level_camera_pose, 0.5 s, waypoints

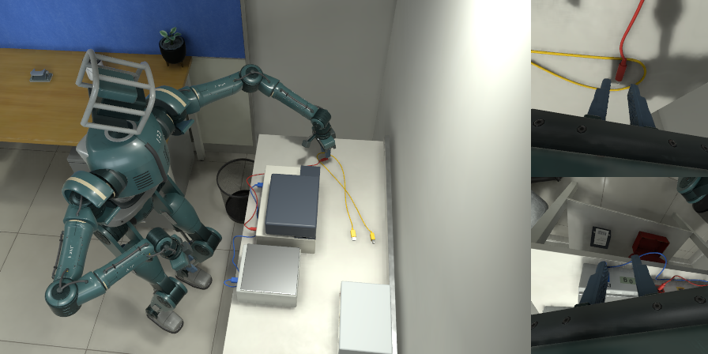R -308 1537 841, 30 94 13, -38 0 93, 34. L 175 1629 1385, 14 99 7, -40 -1 92, 26. Base. Camera 1680, -3 79 61, 100 4 0
R423884460530594513462500593034 L544907596514599507460499592026 B500500500

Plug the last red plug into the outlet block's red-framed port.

L543917596514599507462499592026
